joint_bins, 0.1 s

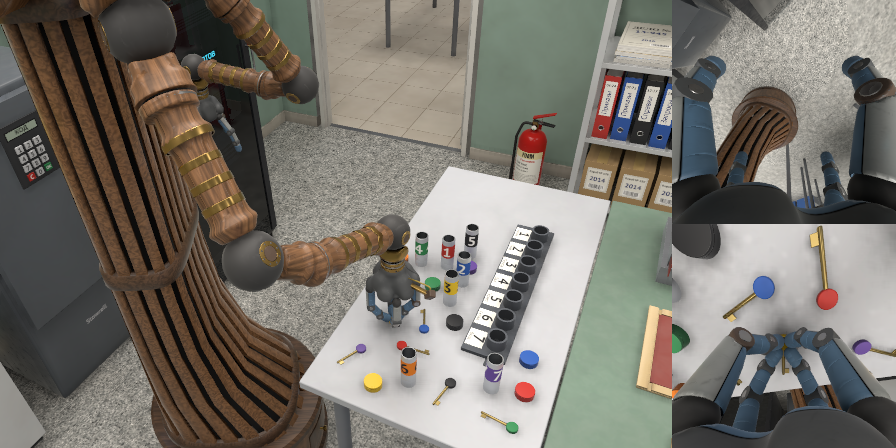R joints 61 42 -117 88 39 -70 -135, 526 -202 821, 0 0 -100, -100 -6 0, 7, tips 0 -13 175, 15 0 176, 0 14 176, -15 -1 176. L joints 15 36 128 118 -27 -94 96, -48 551 947, 0 0 -100, 38 93 0, 195, tips 0 110 179, 110 0 179, 0 -110 179, -110 0 179. Torso joints 640. Base. Camera 432 -1241 1937, -3 79 -61, 100 -1 -6

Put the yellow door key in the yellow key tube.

131 131 126 138 125 124 133 0 128 130 127 128 128 128 128 127 127 129 129 127 128 128 128 128 128 128 128 255 128 128 128 128 128 128 128 128 128 128 128 128 128 128 128 128
